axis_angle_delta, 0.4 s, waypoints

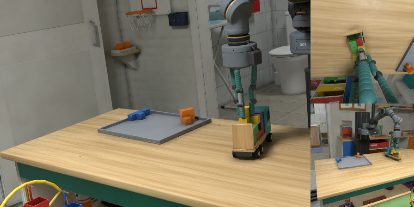R 686 46 123, 0 -1 -100, 72 -70 0, 28. Base. Camera 1923 867 533, -70 -67 -23, -66 74 -12

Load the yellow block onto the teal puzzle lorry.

position: 0.0 0.0 -1.0; gripper: 1.9
